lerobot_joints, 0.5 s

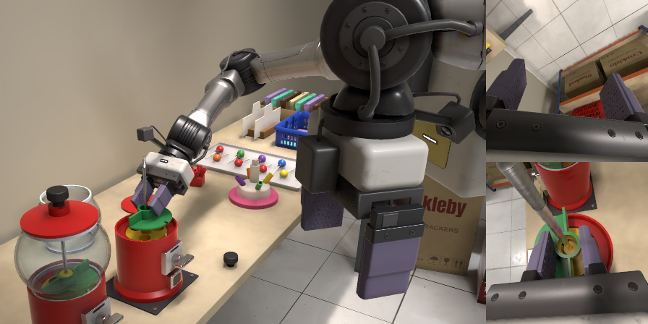R joints 56 61 -81 117 -139 25 29, 514 -196 182, 59 59 -55, 70 -71 0, 31. L joints -22 119 28 114 115 -82 34, 423 398 426, 0 0 -100, 0 100 0, 94. Torso joints 365. Base. Camera 628 731 649, -29 -88 -38, -95 30 4
{"right_j1.pos": 56.1, "right_j2.pos": 61.3, "right_j3.pos": -81.0, "right_j4.pos": 117.1, "right_j5.pos": -138.6, "right_j6.pos": 24.9, "right_j7.pos": 29.3, "right_grip.pos": 33, "left_j1.pos": -22.4, "left_j2.pos": 118.5, "left_j3.pos": 27.9, "left_j4.pos": 113.5, "left_j5.pos": 115.2, "left_j6.pos": -82.1, "left_j7.pos": 34.2, "left_grip.pos": 100, "t1.pos": 365.5, "forward.pos": 0.0, "left.pos": 0.0, "turn_left.pos": 0.0}

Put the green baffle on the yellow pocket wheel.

{"right_j1.pos": 52.7, "right_j2.pos": 60.0, "right_j3.pos": -80.2, "right_j4.pos": 114.8, "right_j5.pos": -141.4, "right_j6.pos": 23.3, "right_j7.pos": 29.5, "right_grip.pos": 27, "left_j1.pos": -22.4, "left_j2.pos": 118.5, "left_j3.pos": 27.9, "left_j4.pos": 113.5, "left_j5.pos": 115.2, "left_j6.pos": -82.1, "left_j7.pos": 34.1, "left_grip.pos": 100, "t1.pos": 365.5, "forward.pos": 0.0, "left.pos": 0.0, "turn_left.pos": 0.0}
